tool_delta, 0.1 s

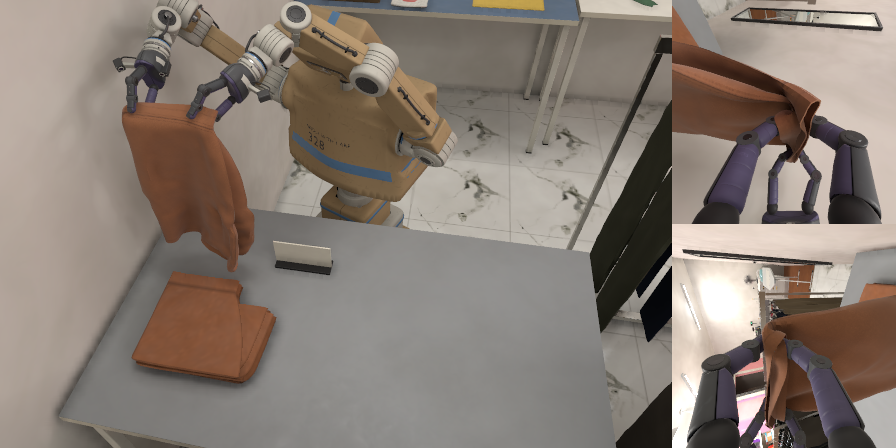R -438 638 900, -12 32 -94, 6 95 32, 1, tips 0 -25 146, 0 -7 143. L -308 641 873, -64 28 -71, -7 -95 -32, 1, tips 0 26 146, 0 8 142. Base. Camera 1177, -3 74 67, 100 4 0

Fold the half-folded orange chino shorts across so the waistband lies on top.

R499500501500500501499t500527488i500471477 L504501499500500500499t500474490i500527478 B501500497
